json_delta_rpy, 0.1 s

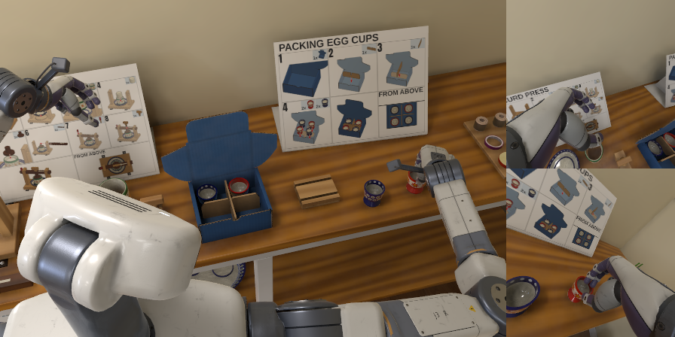R 615 -587 79, 26 -2 -97, 91 -33 25, 16, tips 15 31 125, 24 62 126, 6 63 125, -10 40 66, -22 39 59. L 657 169 314, 9 -49 -87, -98 -18 0, 50, tips 15 -14 125, 24 -79 126, 6 -79 125, -10 -40 66, -22 -40 60. Base. Camera -213 -158 1065, 67 -1 -74, -6 -100 -3

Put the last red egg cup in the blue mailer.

{"right": {"position": {"x": 0.0, "y": 0.3, "z": -8.1}, "grip": 0.18}}
